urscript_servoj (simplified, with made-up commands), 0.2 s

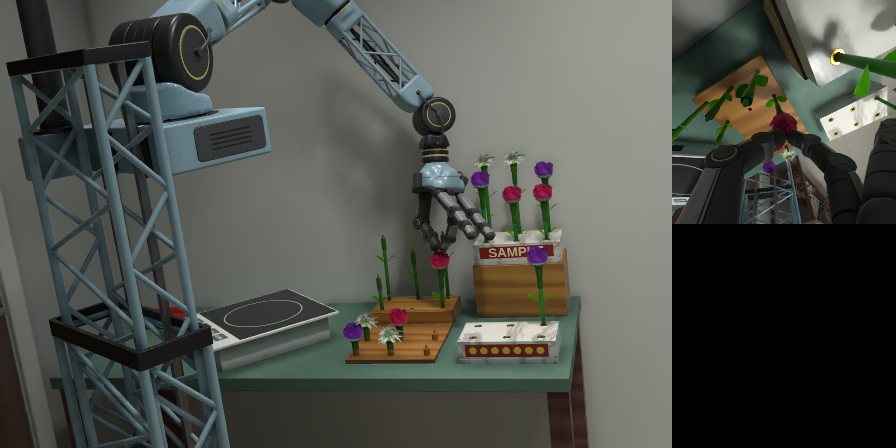R joints -26 68 -35 100 42 42 61, 645 -39 191, -24 -13 -96, -1 -99 14, 0, tips 0 -10 173, 30 122 159, 0 13 178, -30 124 157. Torso joints 847. Camera -714 -1321 666, 63 75 -21, 74 -66 -13
servoj([-0.4575, 1.1921, -0.6153, 1.7369, 0.7363, 0.7316, 1.0599])
rq_move(255)
set_thumb([0.000, -0.010, 0.173])
set_index([0.030, 0.122, 0.159])
set_middle([0.000, 0.013, 0.178])
set_ring([-0.030, 0.124, 0.157])
set_torso([0.847])

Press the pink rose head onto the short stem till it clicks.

servoj([-0.4591, 1.2230, -0.6124, 1.7225, 0.7357, 0.7288, 1.0720])
rq_move(210)
set_thumb([0.000, -0.036, 0.183])
set_index([0.030, 0.126, 0.156])
set_middle([0.000, 0.014, 0.178])
set_torso([0.845])
